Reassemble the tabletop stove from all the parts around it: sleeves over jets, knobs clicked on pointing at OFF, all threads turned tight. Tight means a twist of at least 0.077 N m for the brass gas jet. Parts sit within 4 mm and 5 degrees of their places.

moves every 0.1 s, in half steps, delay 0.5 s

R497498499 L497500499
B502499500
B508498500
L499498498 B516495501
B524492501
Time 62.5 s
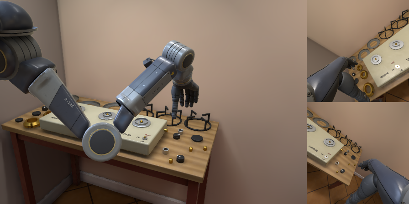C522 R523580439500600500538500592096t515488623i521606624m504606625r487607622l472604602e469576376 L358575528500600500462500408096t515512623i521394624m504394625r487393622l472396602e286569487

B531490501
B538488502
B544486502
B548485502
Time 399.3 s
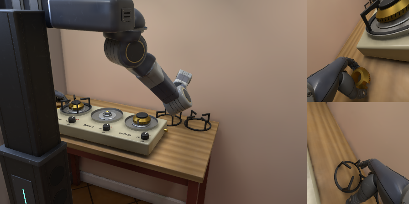C522 R528630560500600500477500597096t516487623i524606624m506606625r490540566l478539560e523580459 L355652594500600500413500451065t515495625i524415626m506415625r490460562l479461556e340569515

L529402480500496500500e463468476
L550418468r499499499l500499499e467472476
L569440456500498500500
L582462447500496500500
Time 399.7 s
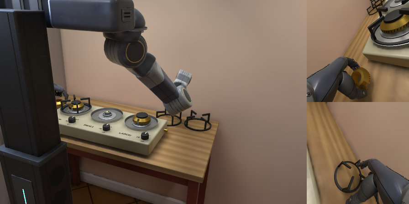C522 R528630560500600500477500597096t516487623i524606624m506606625r490540566l478539560e523580459 L355639594500600500413500450065t515495625i524416625m506415625r491460559l479460553e332566510

L590480444r500498499e488498481
L593492441499496498500e494500490
L593496441e499500496
L591496441499496498500e503502503
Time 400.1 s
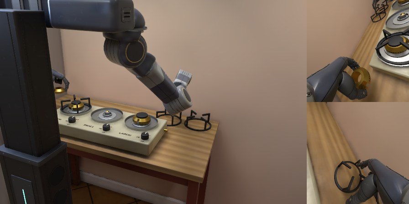C522 R528630560500600500478500597096t516487623i524606624m506606625r490540566l478539560e523580459 L361618590500600500415500448065t515495624i524415625m506415625r490459557l479459552e322558504

L592496443e507500512
L591496441500498500500
L591496441500496500500
L591496441
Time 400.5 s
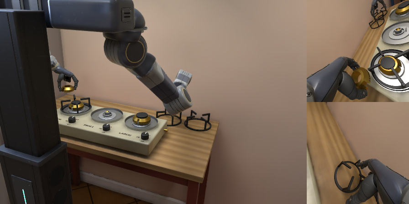C522 R528630560500600500477500597096t516487623i524606624m506606625r490540566l478539560e523580459 L377613580499600501416500446065t515495624i524415625m506415625r490458556l478458551e319557499

L591496441499496498500
L591498441
L589500442500496500500e549528539
L590504444500496500500e556532540
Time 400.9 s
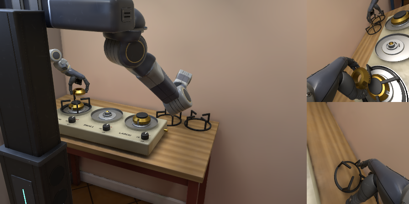C522 R528630560500600500478500597096t516487623i524606624m506606625r490540566l478539560e523580459 L399613567500600500417500444065t515495624i524415625m506415625r490457556l478458551e320557501

L582514447500496500500e562538532
L570530454500496500500e558544518
L551538465e545538506
L525538482500498500500e526528496
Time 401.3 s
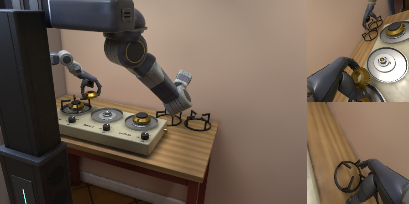C522 R528630560500600500477500597096t516487623i524606624m506606625r490540566l478539560e523580459 L419612554500600500419500442065t515495624i524415625m506415625r490457556l478458551e326563506

L508526493e510514494
hold
hold
hold
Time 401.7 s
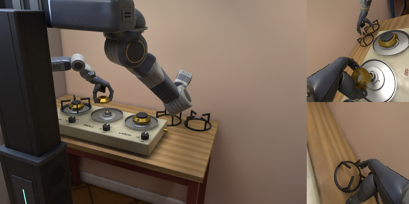C522 R528630560500600500477500597096t516487623i524606624m506606625r490540566l478539560e523580459 L437616543500600500420500440065t515495624i524415625m506415625r490457556l478458551e339570513

hold
hold
hold
L499502498500498500500
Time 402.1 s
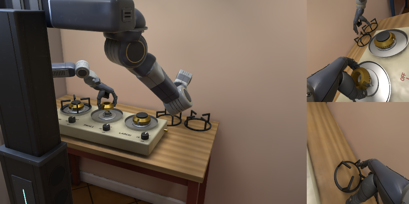C522 R528630560500600500477500597096t516487623i524606624m506606625r490540566l478539560e523580459 L441622541500600500421500439065t515495624i524415625m506415625r490457556l478458551e342574512

L499506498
L500508500500498500500
L500510500502498499500
L501510497502498499500
L499510498500496500500
L499510498
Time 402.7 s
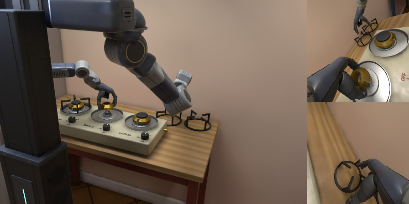C522 R528630560500600500478500597096t516487623i524606624m506606625r490540566l478539560e523580459 L441622541500600500421500438065t515495624i524415625m506415625r490457556l478458551e342575512

L499510498
L499510498
L499510498
L499510498
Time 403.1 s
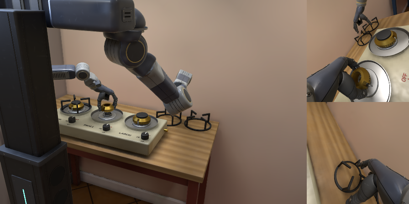C522 R528630560500600500478500597096t516487623i524606624m506606625r490540566l478539560e523580459 L441624541500600501422500437065t515495624i524415625m506415625r490457556l478458551e343576510

L499510498
L497510499
L497510499
L499508498
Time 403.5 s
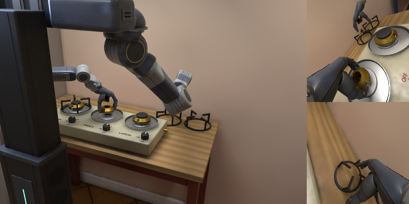C522 R528630560500600500477500597096t516487623i524606624m506606625r490540566l478539560e523580459 L441627541500600500423500436065t515495624i524415625m506415625r490457556l478458551e343577509

L501504497
hold
L499500498
hold
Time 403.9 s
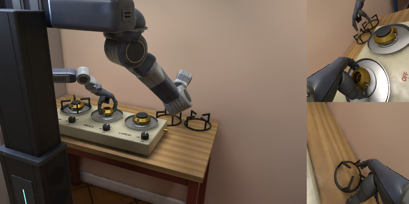C522 R528630560500600500478500597096t516487623i524606624m506606625r490540566l478539560e523580459 L441629541500600500423500436065t515495624i524415625m506415625r490457556l478458551e343578509

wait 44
Rm500498500
Ri497500500m499481499 Lt501478499i498511499m501509499
Ri494500500m499456485
Ri493500499m500444462
Ri495500499m501458456
Rm501481468
hold
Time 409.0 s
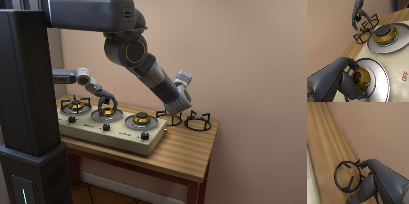C522 R528630560500600500477500597096t516487623i524606624m506606625r490540566l478539560e523580459 L441630541500600500423500436065t515495624i524416625m506416625r490457556l478458551e343579508

Rm500498493
Rm500500495
hold
Re511490500
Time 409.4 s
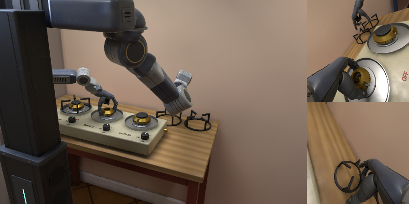C522 R528630560500600500478500597074t516487623i517605624m505548592r490540566l478539560e523580459 L441630541500600500423500436065t515495624i523416625m506415625r490457556l478458551e343579508

Re525478499
Re533470498
Re534466500
Re530464501
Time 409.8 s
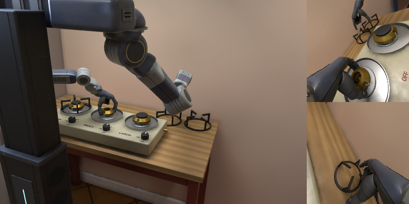C522 R528630560500600500478500597072t516487623i516606623m506543576r490540566l478539560e523580459 L441630541500600500423500436065t515495624i523416625m506415625r490457556l478458551e343579508

Re529462504
R499498498e527460504
Re524460508
Re523458508
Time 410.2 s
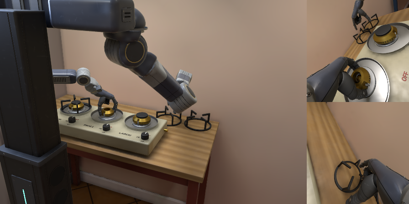C522 R528630560500600500477500597072t516487623i516606623m506544574r490540566l478539560e528576458 L441630541500600500423500436065t515495624i523416625m506415625r490457556l478458551e343579508

Re516468509
hold
hold
hold
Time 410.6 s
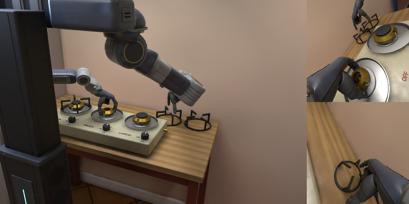C522 R528630560500600500478500597072t516487623i516606623m506544574r490540566l478539560e534568458 L441630541500600500423500436065t515495624i523416625m506415625r490457556l478458551e343579508

hold
hold
hold
Rt499515502i499484502 Lt501489500i499505500m500505499
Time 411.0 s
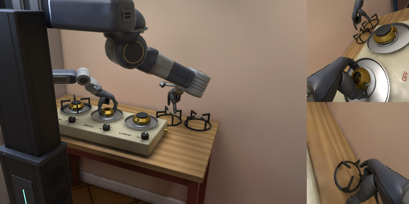C522 R528630560500600500478500597072t516487623i516606623m506544574r490540566l478539560e538562459 L441630541500600500423500436065t515495624i523416625m506415625r490457556l478458551e343579508

R499500498t499518502i499481502 L499498498t501500500i500501500m500501500
R500510496t500517501i500483501 L499496498t500501500i500498500m500498500
R500520496t500511500i500494500 L500492500502500499500t500502500i500497500m500497500
R500524496i500496500 L497472499t500503500i500496500m500496500
R500524496t500506500i500494500 L492454501t500507500i500491500m500491500r500501502l500501501e494478517
R499524498t500501500i500498500 L471448513t500514499i500484500m500484500r500500504l500502504
R497524499 L447452529500502500500i500485499m500484500r500501503l500501503
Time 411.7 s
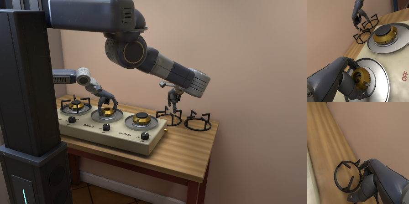C522 R528631560500600500477500597050t515501625i515590625m506544574r490540566l478539560e538562459 L441630541500600500423500436067t516497624i523415625m506415625r490457556l478458551e343579508

R497520499t500499500 L429462538500504500500m500489500r500502506l501501505
R497514499 L423472540500504500500i500497499r500502505l501501504
R499508496 L421476541500504500500r500500504l501501504
L421480541500504500500r500500502l500500502
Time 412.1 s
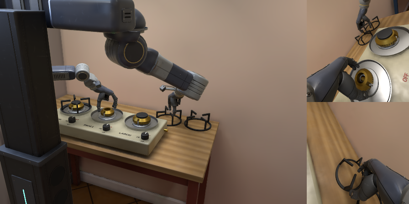C522 R529636560500600500477500597038t515510624i515583625m506544574r490540566l478539560e536565459 L440624542500600501423501436080t516502624i524407625m506408625r490458557l478459552e342577510

R501498497 L421480541498504501500r500500502l500500502e457450482
L422480543498504501500l500500501e465452486
L422480543500504500500e469462482
L421484541500504500500e475472480
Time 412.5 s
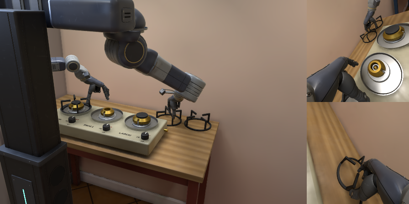C522 R528640560500600500477500597039t515510624i515584625m506544574r490540566l478539560e534567460 L425616551500600501421501438096t515512623i523397625m506394625r490460563l479461558e331567508

L421486541500504500500e482482481
L425492540500504500500e487490483
L441504529
L462512519500502500500
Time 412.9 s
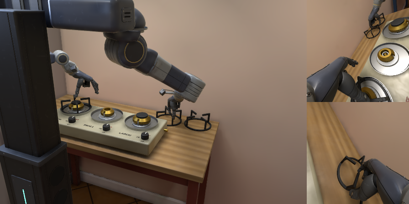C522 R529641560500600500477500597039t515510624i515584625m506544574r490540566l478539560e534567460 L408612560500600500420500441096t516512623i524394624m506394625r490459566l479461560e321557504

L483512506
L496504500
hold
hold
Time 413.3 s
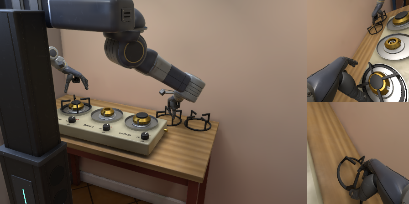C522 R529640560500600500477500597039t515510624i515584625m506544574r490540566l478539560e534567460 L393610568500600500418501443096t516512623i524394624m506394625r490459566l479461560e317553499

Rt500505500i500494500
hold
hold
Rt500504500i500501500
Rt500499500i500501500
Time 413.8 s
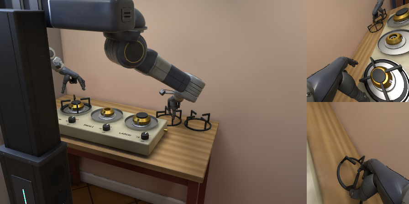C522 R529641560500600500477500597039t515510624i515584625m506544574r490540566l478539560e534567460 L388612571501600500418501443096t516512623i524394624m506394625r490459566l479461560e317554497

Rt501509499i501489499m500500499r500500499l501500499
Rt501520496i502477496m500500497r500500497l501500497
Rt502530493i503469492
Rm500500497r500500497
R499494498t502531492i504470492m500500497r500500497l501501497
R499480498m500500497
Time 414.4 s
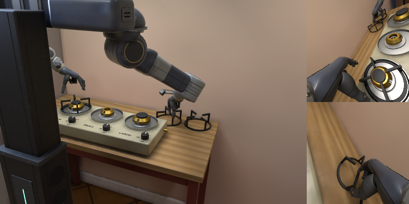C522 R529641560500600500477500597033t515514624i515580625m506544574r490540566l478539560e534567460 L388612571500600500418500443096t516512623i524394624m506394625r490459566l479461560e317554497

R501460497500498500500m500500497r500500497
R499434496500496500500m500500497r500500497l500500498e524466495
R495406493500496500500e532454490
R486396482500494500500i503469491m501500497r500501497l500500498e533454481
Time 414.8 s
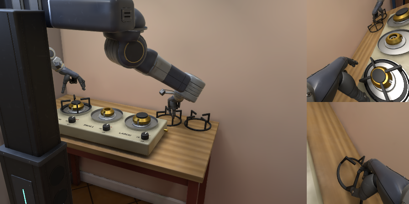C522 R529641560500600500477500597029t515516624i514577625m506544571r490540563l479539557e534567460 L388612571500600500418500443096t516512623i524394624m506394625r490459566l479461560e317554497

R476400466500494500500e533460468 L499498498
R465414449500494500500m500500497l500501499e531466458
R453430434501494502500e527474449
R445448425501492502500t503530492m500501498r500501499l500501499e522482446
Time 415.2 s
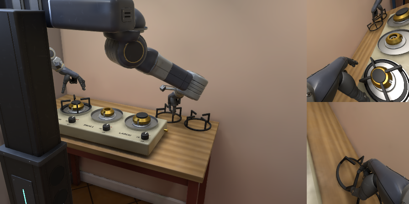C522 R529633560501600500476500597029t515517624i516577625m506544568r490540560l479540554e537563459 L388612571500600500418500443096t516512623i524394624m506394625r490459566l479461560e317554497

R440462418500492500500e517490444
R438468417500494500500e513492446
R435470416501494502500r499501499l500501500e510494447
R435472416501494502500e507496450
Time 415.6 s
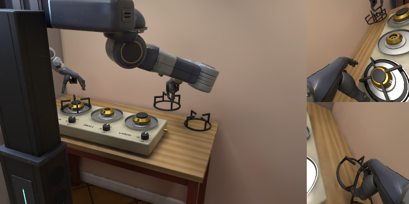C522 R524612553501600500472501596029t515517624i515577625m507544564r490541557l479540552e545554452 L388612571500600500418500443096t516512623i524394624m506394625r490459566l479461560e317554497

R437474415501492502500e504496454
R440488418498492501500e501504457
R446508427498494501500e498512460
R458522446501494502500e493516471
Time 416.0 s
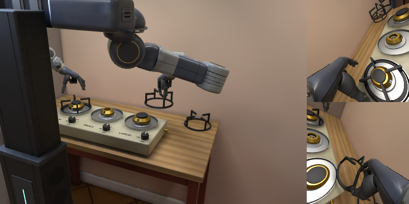C522 R512603537501600500468500595029t515517624i515577625m507545563r490542556l478541551e549551440 L388612571500600500418500443096t516512623i524394624m506394625r490459566l479461560e317554498

R478530470501494502500
R491524488
R499512496
hold
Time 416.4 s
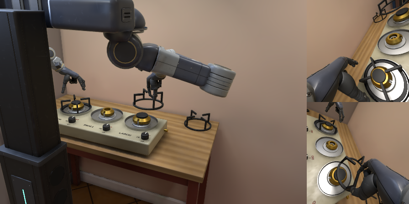C522 R500599521501600500463500593029t515517624i515577625m507545563r490542556l478542551e550551428 L388612571500600500418500443096t516512623i524394624m506394625r490459566l479461560e317554498

hold
hold
R500506496
R500518496503498501500
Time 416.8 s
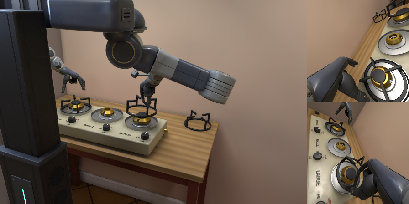C522 R492604511501600500460500592029t515517624i515577625m507545563r490542556l478542551e549554424 L388612571500600500418500443096t516512623i524394624m506394625r490459566l479461560e317554498

R500524496501498504500
R500522496
R501522497
R499522498503500501500
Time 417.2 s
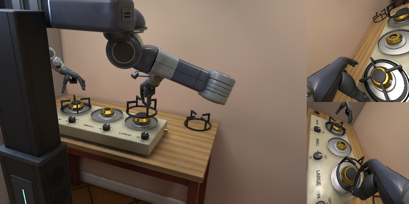C522 R492605511500600500460501591029t515517624i515577625m507545563r490542556l478542551e548554424 L388612571500600500418500443096t516512623i524394624m506394625r490459566l479461560e317554498

R499522498
R499522498
R499522498
R499520498
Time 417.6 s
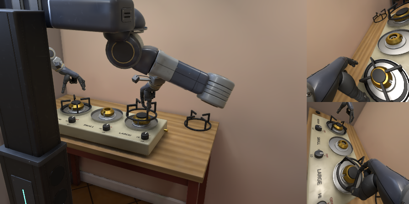C522 R492610511499600500459500591029t515517624i515577625m507545563r490542556l478542551e547557422 L388612571500600500418500443096t516512623i524394624m506394625r490459566l479461560e317554498

R501516497
R499514496
R499506498
hold
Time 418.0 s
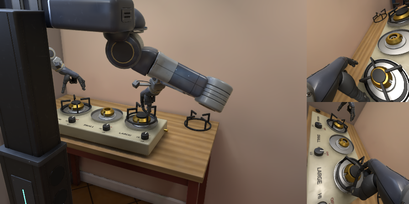C522 R493614511499600501459499591029t515517624i515577625m507545563r490542556l478542551e546560421 L388612571500600500418500443096t516512623i524394624m506394625r490459566l479461560e317554498

hold
hold
R499496498500498500500
R500494500
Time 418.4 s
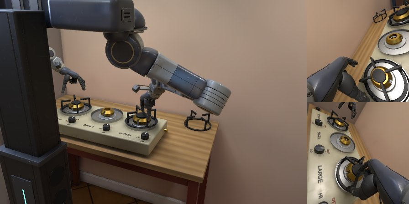C522 R492619511499600500459499591029t515517624i515577625m507545563r490542556l478542551e545562420 L388612571500600500418500443096t516512623i524394624m506394625r490459566l479461560e317554498

R501496502501498502500
R501500502
R500500500502498499500
hold
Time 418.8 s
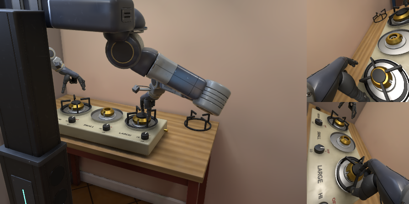C522 R493620511499600500459499591029t515517624i515577625m507545563r490542556l478542551e545562420 L388612571500600500418500443096t516512623i524394624m506394625r490459566l479461560e317554498

hold
hold
Lm500501500
Li498500500m499515500
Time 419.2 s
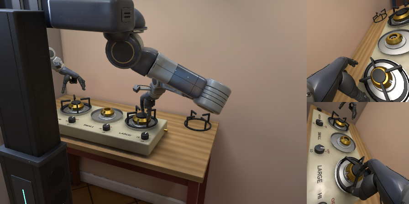C522 R493620511498600500457499590029t515517624i515577625m507545563r490542556l478542551e545561421 L388612571500600500418500443096t516512623i524394624m506394625r490459566l479461560e317554498

Li495500500m498541487
Li493500500m499556464
Li494500500m501545452
Lm502522463
hold
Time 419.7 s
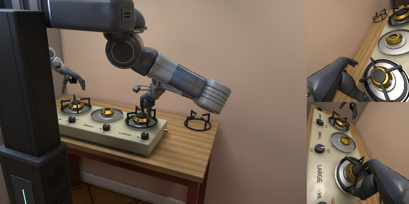C522 R493620511499600500457499590029t515517624i515577625m507545563r490542556l478542551e545561421 L388612571500600500418500443096t516512623i524394624m506394625r490459566l479461560e317554498

Lm500501494
hold
Rt501530492r500501500
Rt501515497i502484497 L487502494500496500500t499492502i499514502
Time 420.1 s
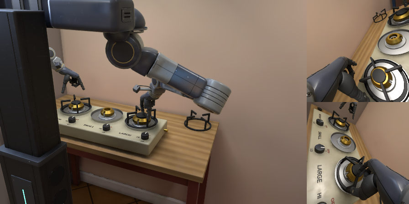C522 R493620511499600500457499590029t515517624i515577625m507545563r490542556l478542551e545561421 L388612571500600500418500443075t516512623i517395624m505451593r490459566l479461560e317554498

R499496498500500500500t501500500i500499500r500499500 L467506491500486500500t499488502i499518502
Rt501499500i500501500r500499500 L452512486500476500500t500487501
R499494496t501498500i500503500 L445514485500468500500t500489500i500511500e482500453
R504484499t500497500i500504500 L446512487500464500500t500491500i500509500e485500454
R511466506t500492500i500508500m500499503r500499502l500499501 L446512487500464500500t500490500i500503500e487502456
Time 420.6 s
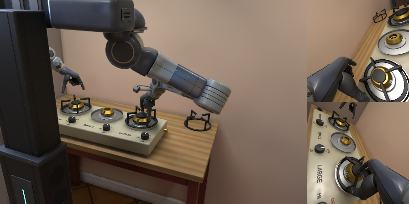C522 R493620511499600500457499590029t515517624i515577625m507545563r490543556l478542551e545561421 L388612571500600500418500443072t516512623i516394624m506456574r490459566l479461560e317554498

R523462515500502500500i500506500m500499507r500497503l501498505 L446514489500464500500t500494500
R534472521500506500500t500496500i500503500m500498507r500499506l500499503 L446514489501464502500i500505500m500500499
R542486527500516500500m500499507r500500504l501498504e505488509 L446514487501464502500i500503500m501500500
R546496530500528500500m500500505r500499503l501498503e499502509 L445514485500464500500t500497500m500500501
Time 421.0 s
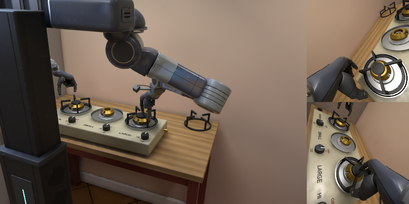C522 R492619511499600500457499590033t515514624i515579625m507545563r490542556l478542551e545561422 L379614569500600500428500431049t515498625i515413626m506456574r490459566l479461560e314555489

R546502530500534500500r500500502e495512508 L446512487500464500500t500498500i500502500m500500501
R544506530500536500500m499501502r500500502l500500502e494518511 L446512487500464500500t500491499i501510499m500500498r500500498l500500498
R544508530501536497500r500500502 L446514487500464500500t500499500i500502500m500500499r500501500l501500500e506516466
R546510530501536497500r500500502l500500501 L446514487501464502500i500497500r500500501e491482482
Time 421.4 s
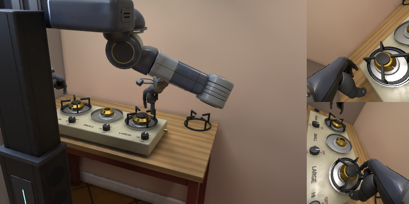C522 R497612515499600500459499591043t515507624i515586625m507543568r490540560l478540555e547557423 L367617567500600500450500414038t515490625i515417626m506456574r490459566l479461560e312556479

R546510530500536500500r500500502l500500502 L446514487501464502500m500500501l500500501e478448498
R544510530500536500500 L446512487500464500500t500501500e478442504
R543510528500534500500 L444512487500464500500e485452506
R545510528501534497500 L446514487500464500500e490464506
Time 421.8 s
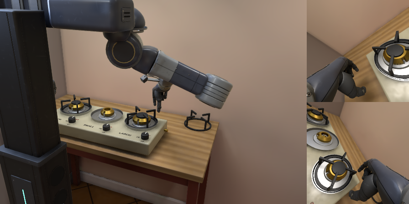C522 R507613522498600500481500598042t515507624i515586625m507543573r490540563l479538558e547558425 L355620564500600501475501403032t515487625i515423626m506456574r490459565l479461559e312560470

R546512530501536497500 L446514487500462500500e493476505
R544512530500536500500 L446514487500462500500e495482504
R544510530500536500500 L446514489500464500500e497488503
R543510528499536498500 L448516488500464500500e500498504
